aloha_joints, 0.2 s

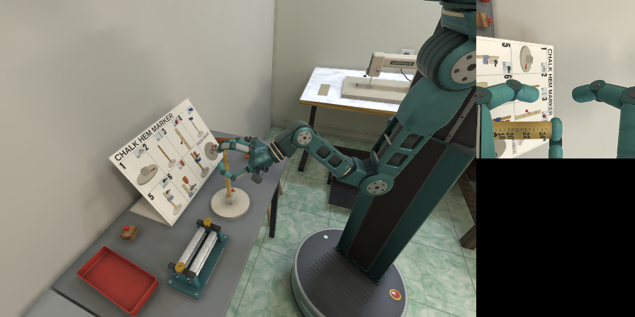R joints 47 3 126 22 -75 15, 462 -338 1047, 72 -69 4, -36 -33 87, 47, tips 0 -32 136, 28 16 136, -28 16 137. Torso joints 665. Base. Camera 716 137 1462, -44 -64 -63, -80 60 -5
[0.815, 0.058, 2.191, 0.376, -1.304, 0.270, 0.32, 0.000, -0.032, 0.136, 0.028, 0.016, 0.136, -0.028, 0.016, 0.137, 0.665, 0.000, 0.000, 0.000]

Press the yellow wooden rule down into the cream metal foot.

[0.820, 0.047, 2.146, 0.400, -1.282, 0.277, 0.32, 0.000, -0.032, 0.136, 0.028, 0.016, 0.136, -0.027, 0.016, 0.136, 0.664, 0.000, 0.000, 0.000]
